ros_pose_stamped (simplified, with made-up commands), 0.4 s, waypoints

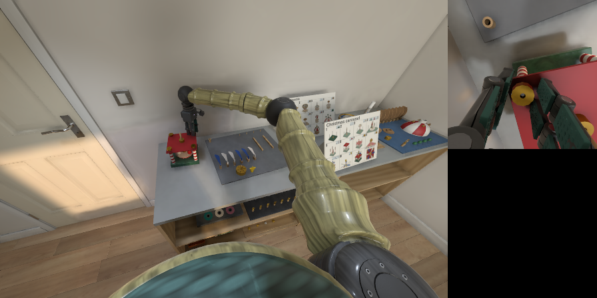R 913 -114 948, -1 0 -100, -78 63 1, 34. Base. Head -21 42. Camera 128 -29 1495, 69 -26 -68, -35 -94 0
pose: {position: {x: 0.9126, y: -0.1142, z: 0.9482}, orientation: {x: 0.433, y: -0.901, z: -0.003, w: 0.002}}
gripper: {position: 0.0336}
base: {forward: 0.0000, left: 0.0000, turn_left: 0.000}
head: {pan: -0.359, tilt: 0.741}

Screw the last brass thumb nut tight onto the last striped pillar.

pose: {position: {x: 0.9121, y: -0.1141, z: 0.9482}, orientation: {x: 0.750, y: -0.662, z: -0.004, w: -0.001}}
